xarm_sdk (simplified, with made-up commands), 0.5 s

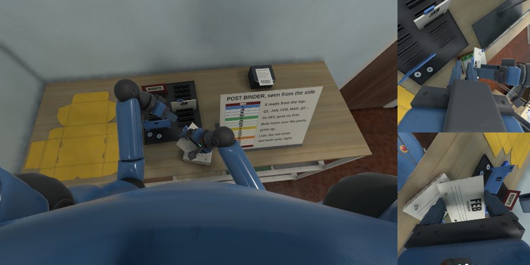R 368 37 124, 23 52 -82, 48 67 57, 89. L 451 111 200, 6 -51 -86, -58 -72 39, 15. Base. Head 0 66. Camera 90 0 855, 41 0 -91, 0 -100 0
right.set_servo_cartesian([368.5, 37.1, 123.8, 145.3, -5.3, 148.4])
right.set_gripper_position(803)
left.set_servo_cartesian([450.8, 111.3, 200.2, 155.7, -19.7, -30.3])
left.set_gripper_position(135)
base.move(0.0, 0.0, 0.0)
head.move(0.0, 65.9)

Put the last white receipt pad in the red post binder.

right.set_servo_cartesian([376.4, 21.4, 106.5, 169.5, -9.7, 109.4])
right.set_gripper_position(713)
left.set_servo_cartesian([536.2, 99.5, 161.1, 174.1, -11.6, -61.1])
